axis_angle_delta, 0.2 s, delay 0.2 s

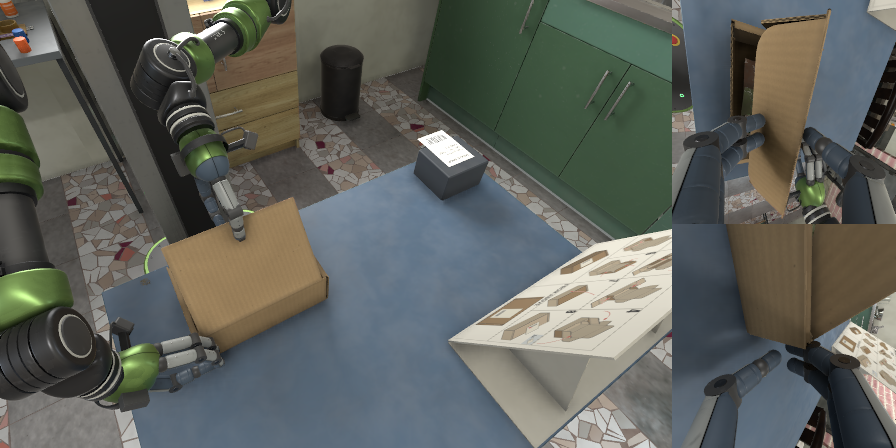R 575 -119 47, 3 79 -61, -2 61 79, 4, tips 0 -11 145, 12 10 146, -12 10 146. L 446 -6 173, 41 2 -91, 91 5 41, 41, tips 0 29 145, 12 -29 146, -12 -29 146. Base. Camera 852 -83 640, -53 36 -77, 53 85 3

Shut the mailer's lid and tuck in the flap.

right position: 0.0 0.0 0.0; gripper: 0.5; thumb: 0.0 -0.1 0.0; index: 0.0 0.1 0.0; middle: 0.0 0.0 0.0
left position: -0.3 0.0 -0.6; rotation: 0.01 -0.99 0.12 2.4; gripper: 3.9; thumb: 0.0 -0.2 0.0; index: 0.0 0.0 0.1; middle: 0.0 0.1 0.0
